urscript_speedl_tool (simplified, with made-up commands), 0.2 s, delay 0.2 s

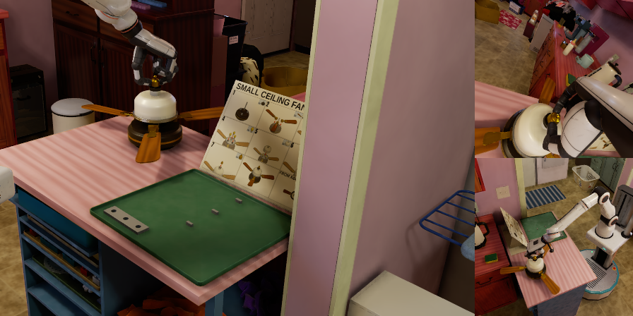R -217 576 1727, 0 100 1, 88 0 47, 9, tips 24 45 154, 25 87 156, 9 64 89, -14 61 80, -31 60 72. Base. Camera 765, 2 42 91, 100 -6 0

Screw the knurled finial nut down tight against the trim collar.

speedl(in_tool([0.000, -0.004, -0.001, -0.03, 0.00, 1.65]), a=5)
rq_move(255)
set_thumb([0.000, 0.000, 0.000])
set_index([0.000, 0.000, 0.000])
set_middle([0.000, 0.000, 0.000])
set_ring([0.000, 0.000, 0.000])
set_little([0.000, 0.000, 0.000])
set_base([0.000, 0.000, 0.00])
